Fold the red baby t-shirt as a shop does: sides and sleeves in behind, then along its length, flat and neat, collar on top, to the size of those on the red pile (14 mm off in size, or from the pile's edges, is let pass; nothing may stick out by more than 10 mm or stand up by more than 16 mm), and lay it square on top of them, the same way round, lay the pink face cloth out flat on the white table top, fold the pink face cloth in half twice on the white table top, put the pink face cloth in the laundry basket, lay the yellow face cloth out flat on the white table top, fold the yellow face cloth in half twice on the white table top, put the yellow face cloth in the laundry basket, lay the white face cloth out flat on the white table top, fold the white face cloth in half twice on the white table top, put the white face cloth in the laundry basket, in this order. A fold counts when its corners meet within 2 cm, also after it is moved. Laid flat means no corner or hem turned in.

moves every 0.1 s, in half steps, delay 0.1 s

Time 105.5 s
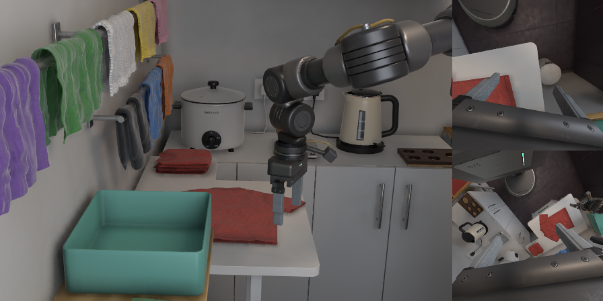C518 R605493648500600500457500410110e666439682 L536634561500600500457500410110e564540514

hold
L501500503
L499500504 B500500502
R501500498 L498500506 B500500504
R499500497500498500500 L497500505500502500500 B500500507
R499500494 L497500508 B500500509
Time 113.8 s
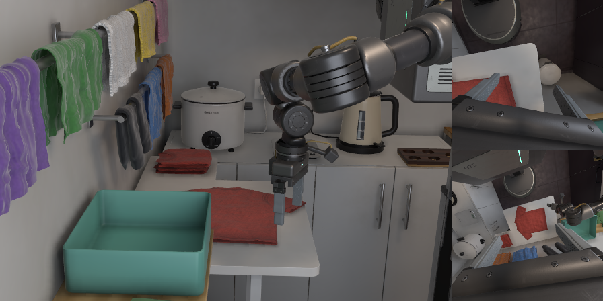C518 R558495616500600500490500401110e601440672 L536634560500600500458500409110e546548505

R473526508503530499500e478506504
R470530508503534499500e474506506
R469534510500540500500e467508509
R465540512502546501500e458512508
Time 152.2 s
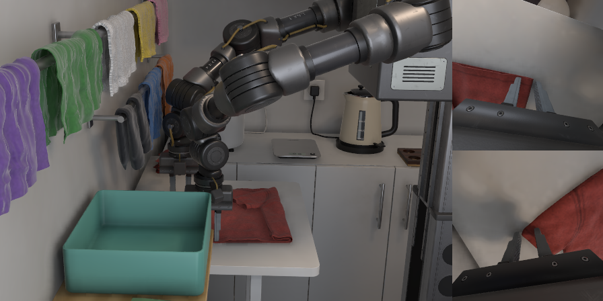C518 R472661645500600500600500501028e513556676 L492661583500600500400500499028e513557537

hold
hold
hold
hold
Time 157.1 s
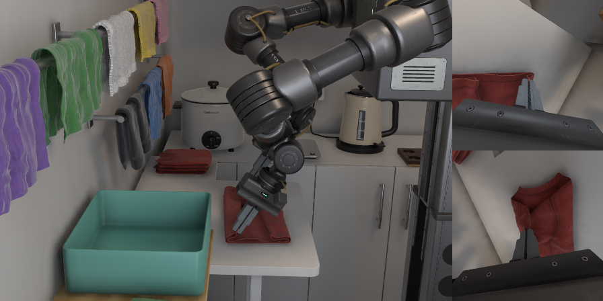C518 R522645645446584499584554501002e515547660 L509655583446584499416446500002e517566535

R528552502 L509516501501500516500
R524550500 L507516500501500516500
R516534499 L506510499499500512500
hold
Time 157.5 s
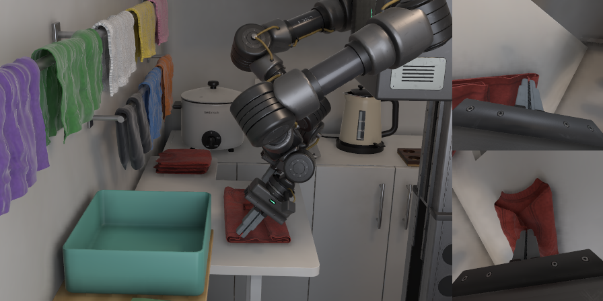C518 R527654646446584499584554500002e519558658 L511658583438578499422438500002e519573538

hold
hold
hold
R503500499 L504500501
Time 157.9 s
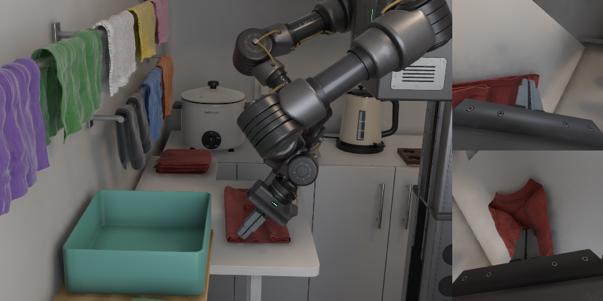C518 R528656646446584499584554500002e519560658 L511658583436577499423436500002e522577537

R506498499 L509500501
R508498498 L513500499e535540473
R507496500499500502510e508498479 L511498498500500500510e541540465
R504496501502500501508 L506496499500500500508e537530467
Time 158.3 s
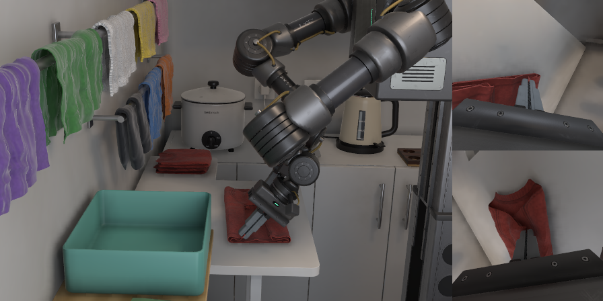C518 R529656646446584499584554500002e520560657 L513658584436577498423436500002e526582534

L503496499e525518474
R500498500500500500500 L500496500e510500478
Le499486477
Le494478477
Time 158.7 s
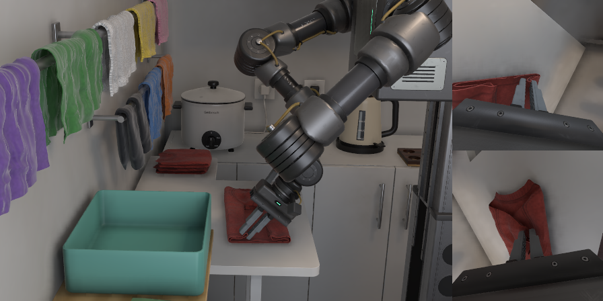C518 R529655646446584499584554501009e521559654 L513657583436577498423436500010e532586529

Le494476477
Le493478478
Le492478480
Le491478484
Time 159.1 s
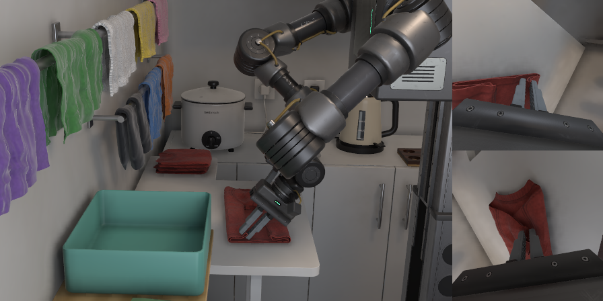C518 R529655646446584499584554500009e521559654 L513657583436577498423436500010e531583524

Le492478487
hold
Le491482492
hold
